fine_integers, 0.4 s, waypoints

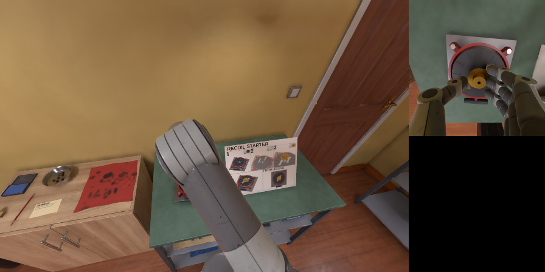R 517 318 95, -1 1 -100, 25 -97 -1, 39, tips 0 -32 175, 30 30 178, 0 30 178, -30 30 178. Base. Camera 23 169 851, 74 10 -66, 14 -99 0
51723,31809,9452,-31113,-3880,84,3888,0,-3200,17545,3034,2967,17819,0,3018,17780,-3034,3010,17802,0,0,0

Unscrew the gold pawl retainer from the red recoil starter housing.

52093,31755,9398,-30046,9126,93,3908,0,-3214,17539,3034,2926,17791,0,3020,17773,-3034,2967,17815,6,2,1
